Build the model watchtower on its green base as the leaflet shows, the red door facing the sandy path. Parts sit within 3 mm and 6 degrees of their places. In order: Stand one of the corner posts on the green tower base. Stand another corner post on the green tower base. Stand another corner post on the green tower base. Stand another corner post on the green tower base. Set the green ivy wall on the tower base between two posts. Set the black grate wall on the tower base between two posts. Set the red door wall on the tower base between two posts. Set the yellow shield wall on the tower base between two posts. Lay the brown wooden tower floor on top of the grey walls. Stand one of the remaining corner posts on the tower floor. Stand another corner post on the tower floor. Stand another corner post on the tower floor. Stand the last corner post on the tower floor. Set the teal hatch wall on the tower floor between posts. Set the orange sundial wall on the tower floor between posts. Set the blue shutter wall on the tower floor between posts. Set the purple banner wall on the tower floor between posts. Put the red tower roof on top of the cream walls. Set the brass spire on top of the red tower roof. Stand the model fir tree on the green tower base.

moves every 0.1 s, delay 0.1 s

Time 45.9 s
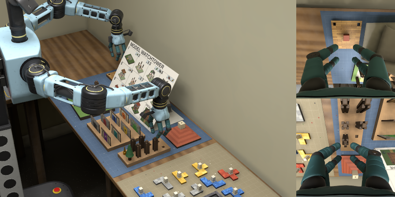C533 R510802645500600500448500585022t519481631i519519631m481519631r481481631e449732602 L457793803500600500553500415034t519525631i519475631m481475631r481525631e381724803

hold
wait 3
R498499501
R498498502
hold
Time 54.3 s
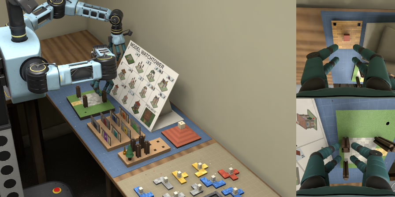C533 R441811742499600501411500454025t519479631i519521631m481519630r481481630e453737669 L457793804500600500553500415034t519525631i519475631m481475631r481525631e381724803

R501470496r500499501
R505471490t500505500i500495500m500496500r500503500
R514477477500499500500t500508498i500488497m500489497r500511497
R523482463t500504500i500496500m500497500r500503500
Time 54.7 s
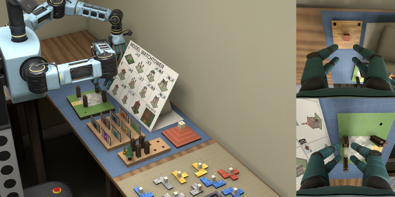C533 R442803741500600501411500454020t519482631i519518631m481518631r481482631e454733667 L457793804500600500553500415034t519525631i519475631m481475631r481525631e381724803

R531487450t500509497i500486495m500487495r500514495
R536491442499498500500t500498501i500501501m500502501r500498501
R538495437499498500500t500497501i500504502m500504502
R540498436499497500500
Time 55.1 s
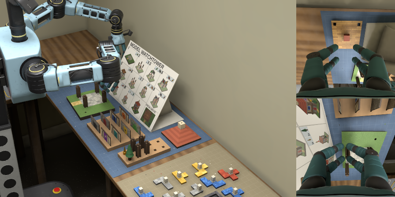C533 R451799728499600501412500453007t519487630i519510629m481511629r481489629e458730654 L457793804500600500553500415034t519525631i519475631m481475631r481525631e381724803

R540500435i500504501
R540501435499497500500r500498501
R540503435
R540504436499497499500e490498447
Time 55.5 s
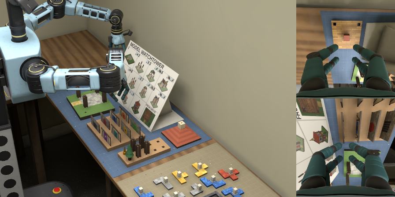C533 R464799709499600501413500451016t519484631i519516631m481516631r481484631e460730635 L457793804500600500553500415034t519525631i519475631m481475631r481525631e381724803

R539507436
R538509438499498499500
R535511443
R530513451
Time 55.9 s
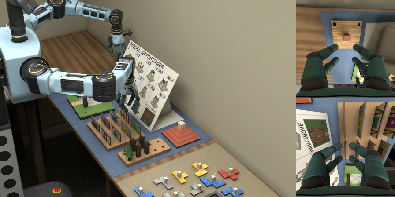C533 R476801690500600501414500448016t519484631i519516631m481516631r481484631e457730618 L457793803500600500553500415034t519525631i519475631m481475631r481525631e381724803

R522515465
R513516478
R506512489
R502508495
